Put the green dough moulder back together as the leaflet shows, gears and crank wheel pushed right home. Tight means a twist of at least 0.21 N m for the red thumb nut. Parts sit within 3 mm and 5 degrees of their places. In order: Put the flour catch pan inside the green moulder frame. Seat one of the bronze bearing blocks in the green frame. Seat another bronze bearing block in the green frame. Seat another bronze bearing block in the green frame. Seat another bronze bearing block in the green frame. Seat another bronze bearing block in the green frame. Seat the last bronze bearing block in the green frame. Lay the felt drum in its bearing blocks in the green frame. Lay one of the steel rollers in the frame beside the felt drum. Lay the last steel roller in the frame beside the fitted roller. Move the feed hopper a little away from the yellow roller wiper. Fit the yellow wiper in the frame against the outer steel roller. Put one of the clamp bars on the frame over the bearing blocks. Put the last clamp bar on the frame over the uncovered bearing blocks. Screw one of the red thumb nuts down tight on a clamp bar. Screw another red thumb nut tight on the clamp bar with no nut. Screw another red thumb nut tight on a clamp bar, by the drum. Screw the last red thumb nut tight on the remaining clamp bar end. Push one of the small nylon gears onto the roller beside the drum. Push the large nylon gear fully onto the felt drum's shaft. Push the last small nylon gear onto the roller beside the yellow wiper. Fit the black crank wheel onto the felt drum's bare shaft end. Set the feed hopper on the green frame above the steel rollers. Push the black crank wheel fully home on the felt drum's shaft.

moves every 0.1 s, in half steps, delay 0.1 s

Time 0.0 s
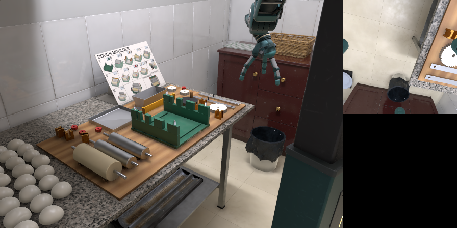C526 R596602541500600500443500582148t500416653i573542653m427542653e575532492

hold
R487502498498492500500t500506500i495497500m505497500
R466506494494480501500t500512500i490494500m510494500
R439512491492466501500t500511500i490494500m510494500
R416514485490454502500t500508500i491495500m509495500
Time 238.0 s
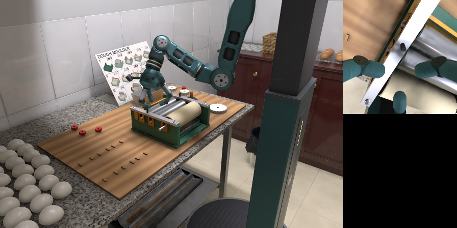C526 R480619512504600504562494578043t500470636i526515636m474515636e546589507

hold
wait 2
Rt500498502i502501502m498501502
Rt500487510i512507511m488507511
Rt500469516i529517517m472516517
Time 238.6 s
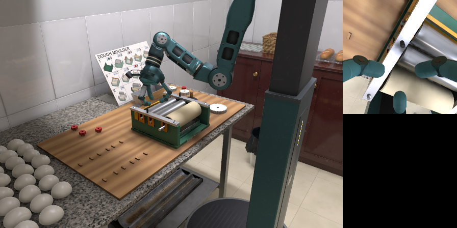C526 R480617512504600504562494578047t500468638i527516638m472516638e546589507

Rt500458513i537522513m463521513
Rt500462505i532519504m468519504
Rt500477499i519511499m480511499
hold
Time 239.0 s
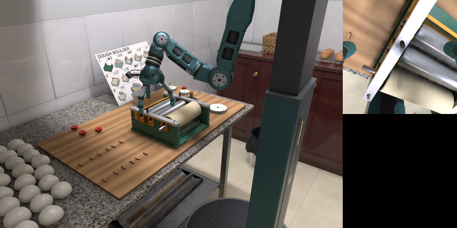C526 R480618512504600504562494578140t500421654i568539653m432539654e546589507

hold
Rt500499500
hold
R490496502500502500500t500511500i495497500m505497500
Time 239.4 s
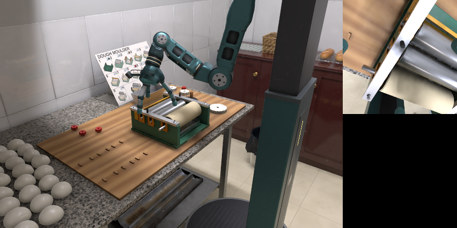C526 R480618512504600504562494578148t500415652i573542652m427542653e546589507

R470490504500506500500t500513500i490494500m510494500
R446484504500510500500t500511500i490494500m509495500
R426478506498514498500t500507500i490494500m509495500
R412472507498518498500t500505500i490494500m509495500
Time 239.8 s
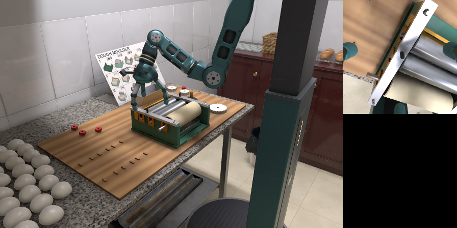C526 R470614513505600503568494573124t500430653i561535653m438536653e536586509

R404468508500520498500t500504500i490494500m509495500
R402466508500522500500t500505500i490494500m509495500
R404466508498522500500t500507500i490494500m509495500
R405466506498520500500t500508500i490494500m509495500
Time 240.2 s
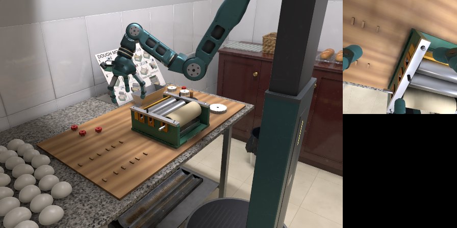C526 R450608515507600502578493562101t500437653i548528653m450529653e517578512

R403464506500520502500t500508500i490494500m509495500
R404462508501522504500t500508500i490494500m510494500
R403462506501522504500t500508500i489494500m510494500
R405460506501522504500t500508500i489494500m510494500
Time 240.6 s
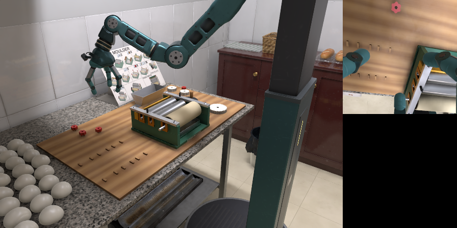C526 R432601516507600500586494551079t500446653i537521653m460523653e505569514

R405460506501524504500t500511500i491495500m511494500
R410460507501524506500t500512500m510494500
R412460507501522508500t500512500m505497500
R423464504502520510500t500509499m502499499
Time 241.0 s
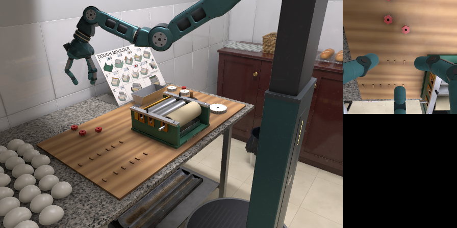C526 R412592517505600500593495535053t500460653i527516653m472516653e490552514

R440470503502516510500t500504499i494497498m507496498
R462480503501510508500t500502500i499500500m501499500
Rt500502500i498499500m502499500
Rt500507498i493496497m507496497
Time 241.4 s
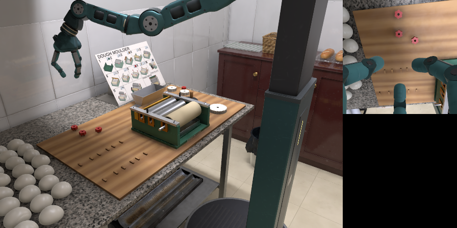C526 R401587518500600500597499526043t500466652i524514652m476514652e482539514

R500502500t500501500i501501500m499501500
Rt500501501
hold
R500502500
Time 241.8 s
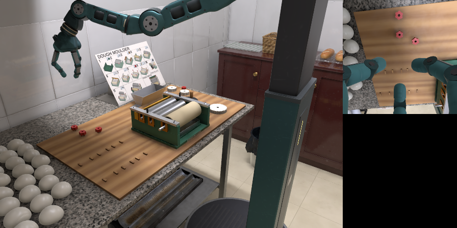C526 R400587518500600500597500526042t500470653i525514652m475514652e482539514

R500508500e500508500
R500518500e500518500
R500530500e500530500
R500538500e500538500
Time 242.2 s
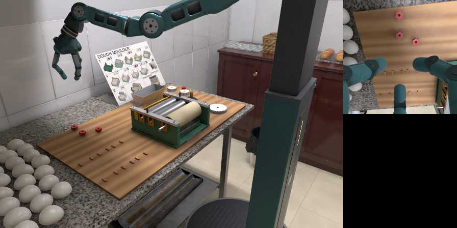C526 R400590518500600500597500526042t500470653i525515652m475515652e482541514

R500548500e500542500
R500548500e500542500
R500544500e500540500
R500540500e500540500
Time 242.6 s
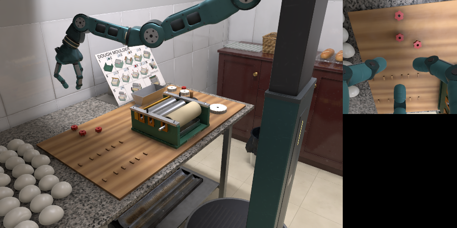C526 R400601518500600500597500526042t500470653i525515652m475515652e483551513

R500540500e500540500
R500540500e500542500
R500542500e500544500
R500544500e500544500
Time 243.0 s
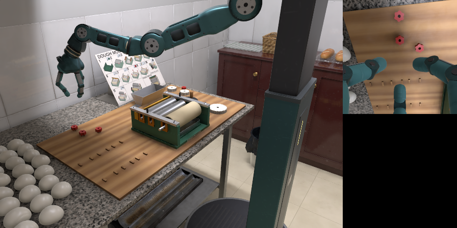C526 R400609518500600500597500526042t500470653i525515652m475515652e482558513

R500542502e500542500
R502542502e500542500
R502540500e500540500
R500538500e500538500
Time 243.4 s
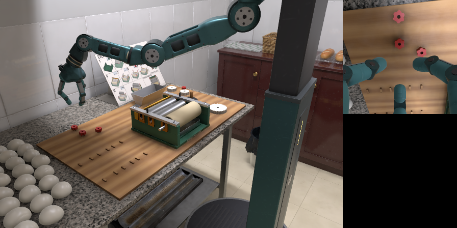C526 R401619518500600500597500526042t500470653i525515652m475515652e483569514

R500536500e498538500
R500536500e498538500
R500538500e500538500
R500536500e500538500
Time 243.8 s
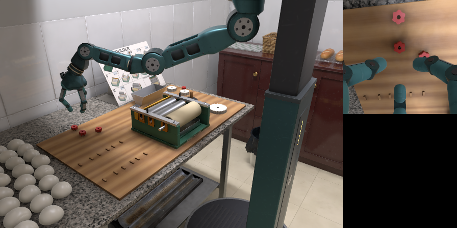C526 R400626518500600500597500526042t500470653i525515652m475515652e483575514

R500540500e500540500
R500542500e500540500
R500538500e500538500
R500536500e500538500
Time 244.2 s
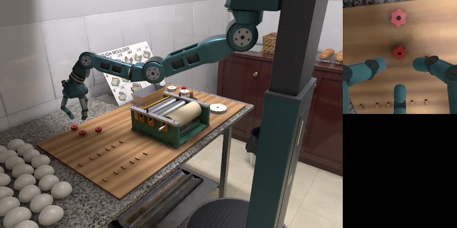C526 R400634518500600500597500526042t500470653i525515652m475515652e483584514

R500536500e500538500
R500536500e500538500
R500530500e498538500
R500520500e498530500
